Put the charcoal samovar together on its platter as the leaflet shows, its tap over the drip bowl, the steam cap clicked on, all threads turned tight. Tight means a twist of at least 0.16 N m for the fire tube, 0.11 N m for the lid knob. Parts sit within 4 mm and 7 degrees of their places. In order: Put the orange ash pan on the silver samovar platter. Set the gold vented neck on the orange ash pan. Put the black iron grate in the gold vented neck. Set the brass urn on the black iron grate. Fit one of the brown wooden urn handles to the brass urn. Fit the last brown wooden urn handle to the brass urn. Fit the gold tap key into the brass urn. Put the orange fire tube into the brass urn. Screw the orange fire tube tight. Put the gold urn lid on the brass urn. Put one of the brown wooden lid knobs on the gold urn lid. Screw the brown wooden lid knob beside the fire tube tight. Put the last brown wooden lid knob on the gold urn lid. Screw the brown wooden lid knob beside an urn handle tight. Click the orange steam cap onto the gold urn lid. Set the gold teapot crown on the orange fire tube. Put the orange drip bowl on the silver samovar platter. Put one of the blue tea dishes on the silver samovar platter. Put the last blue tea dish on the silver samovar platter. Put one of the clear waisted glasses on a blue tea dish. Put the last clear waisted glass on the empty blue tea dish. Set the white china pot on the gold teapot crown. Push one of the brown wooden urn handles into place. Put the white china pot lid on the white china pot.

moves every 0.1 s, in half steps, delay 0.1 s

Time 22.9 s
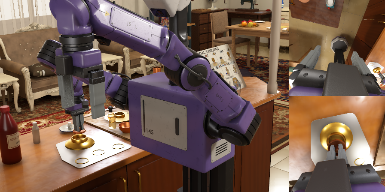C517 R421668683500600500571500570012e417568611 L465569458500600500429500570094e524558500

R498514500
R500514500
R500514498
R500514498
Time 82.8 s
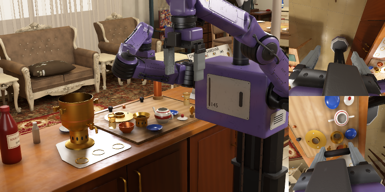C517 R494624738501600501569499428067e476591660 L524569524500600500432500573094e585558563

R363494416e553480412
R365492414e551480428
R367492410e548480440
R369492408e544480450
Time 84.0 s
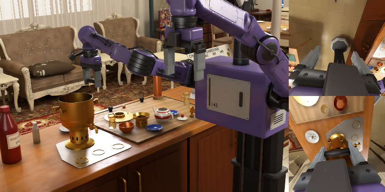C517 R435621695501600501570499428067e493584637 L524569524500600500432500573094e585558563

R381490391e480486530
R381490393e471488542
R386490398498498502500e464490553
R396494406e460498557
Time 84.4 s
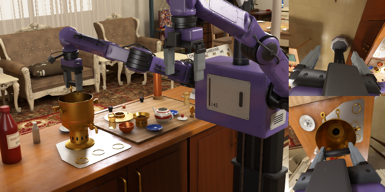C517 R417619679502600501570499428067e491581641 L524569524500600500432500573094e585558563

R418510424
R442524444
R465534469
R483532483
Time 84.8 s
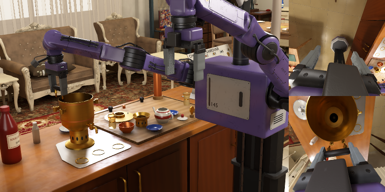C517 R405621668501600501570500429067e485582649 L524569524500600500432500573094e585558563

R493522492
hold
hold
hold
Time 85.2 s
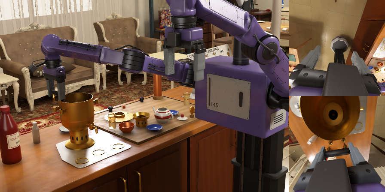C517 R403625666501600500570500429067e484584649 L524569524500600500432500573094e585558563

hold
R500502500
R500506500
R500510500
R502514500
R502514500
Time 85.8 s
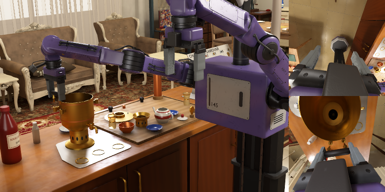C517 R403626666501600500570499429067e484584649 L524569524500600500432500573094e585558563

R502516500
R500514500
R500514500
R500514500
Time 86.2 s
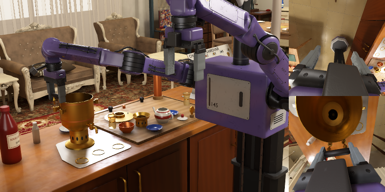C517 R404628666501600500570499429067e484585648 L524569524500600500432500573094e585558563

R500516500
R500516500
R500516500
R502514500
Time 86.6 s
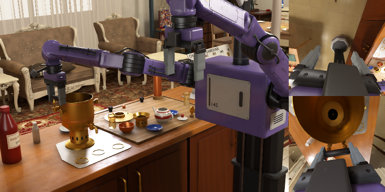C517 R403631666501600500570499429067e484587647 L524569524500600500432500573094e585558563

R502514500e499516492
R502514500
R500514500
R500514500
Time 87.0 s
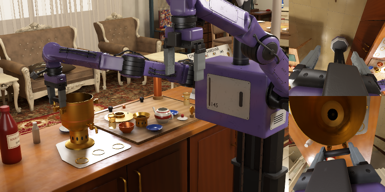C517 R404633666501600500570500429067e484588646 L524569524500600500432500573094e585558563

R500514500
R500512500
R502512500
hold
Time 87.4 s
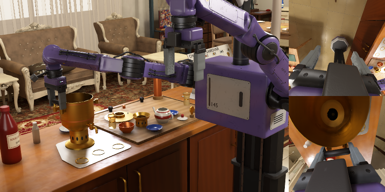C517 R403635666501600500570499429067e484590646 L524569524500600500432500573094e585558563

R500500500
hold
hold
hold
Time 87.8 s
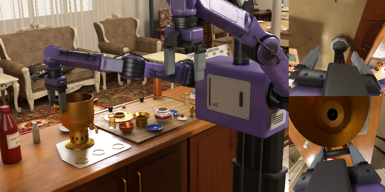C517 R404635666501600500570499429067e484590646 L524569524500600500432500573094e585558563

hold
hold
R502500500500500500513
hold
hold
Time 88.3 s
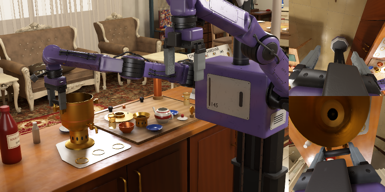C517 R403635666501600500570499429080e484590646 L524569524500600500432500573094e585558563

hold
R500494500
R500478500
R500456500
R500432500
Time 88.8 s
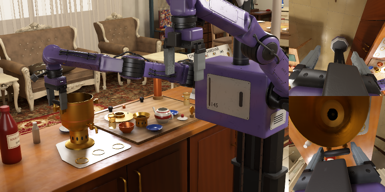C517 R404635666501600500570500429080e484589646 L524569524500600500432500573094e585558563

R504420504500500500504
R515428513e507464512
R530448528e514476493
R554478548
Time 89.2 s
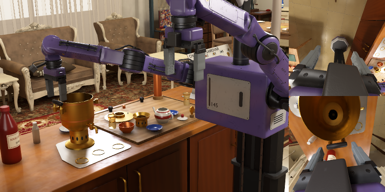C517 R404624666501600500570499429084e484583649 L524569524500600500432500573094e585558563

R573498567
R593512583e536504447
R604518594e532514449
R610522600e525520458
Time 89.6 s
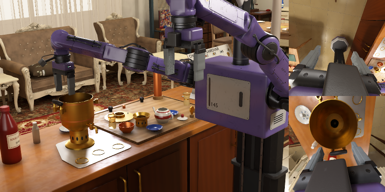C517 R413621675500600500570500429084e489582643 L524569524500600500432500573094e585558563

R612522602e519520466
R612524604502502498500e510522477
R612522604e503522486
R614524602e494524496
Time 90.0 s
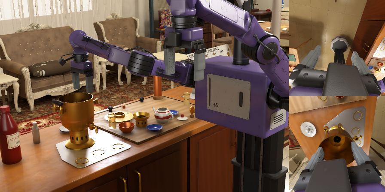C517 R430625690500600499570500429084e493585637 L524569524500600500432500573094e585557563

R614522602e488524503
R616524601500502500500e479528512
R616522601e471528520
R616522599e466526529
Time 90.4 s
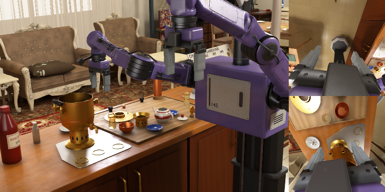C517 R447628706500600500570500428084e492588637 L524569524500600500432500573094e585558563

R618522597e463524537
R619522593e459524545
R623520591e454526556
R625520589e451526568
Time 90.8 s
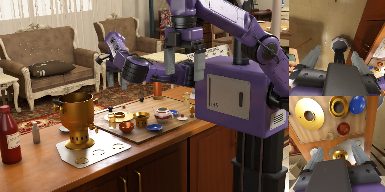C517 R465632721500600499569500428084e486592642 L524569524500600500432500573094e585558563

R625520589e448528580
R627520587e449526590
R629520584502502498500e452526602
R631518580e457524614
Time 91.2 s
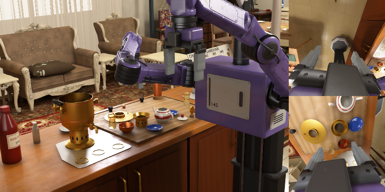C517 R484635735500600499569500428084e478595653 L524569524500600500432500573094e585557563

R632518578e464520627
R632518576e470520637
R634518574e481520646
R636518574e492516653
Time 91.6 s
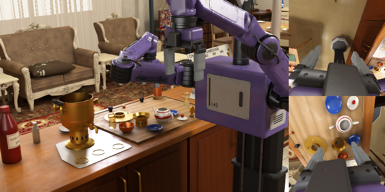C517 R504638747500600500569500427084e472598671 L524569524500600500432500573094e585558563

R638518572e504514654
R638516570500502500500e518512659
R638516568e532514660
R640516568
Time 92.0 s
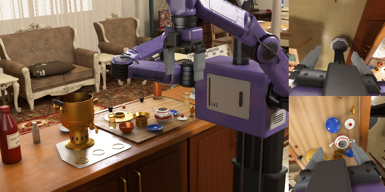C517 R524640758500600500568500427084e472600695 L524569524500600500432500573094e585557563

R640516568
R640516568
R639520566
R637530566
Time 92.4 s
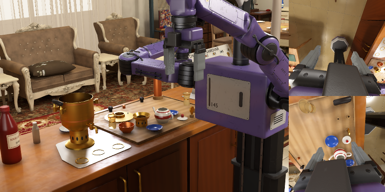C517 R545643768499600499568500427084e480602719 L524569524500600500432500573094e585558563

R629546560502502498500
R608570552
R583590540
R552592526
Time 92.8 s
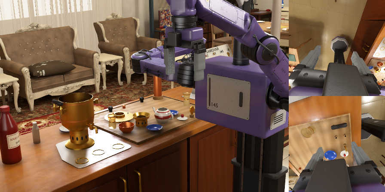C517 R565649778500600499567500426084e493606737 L524569524500600500432500573094e585558563

R527582514
R511562507
R502542504
R502524500
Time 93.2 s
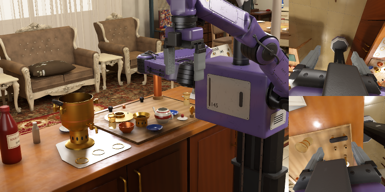C517 R571662781500600500567500426084e498608741 L524569524500600500432500573094e585558563

hold
hold
R500502500
hold
